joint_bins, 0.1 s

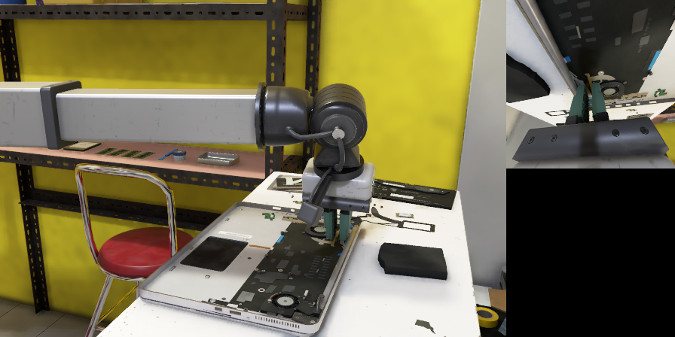R joints -61 91 257 260 16 -88 100, 418 955 28, -22 18 -96, -64 -77 0, 9. Camera 1028 590 324, -90 33 -28, 35 94 1

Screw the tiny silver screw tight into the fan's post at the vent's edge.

128 128 131 131 126 116 85 26
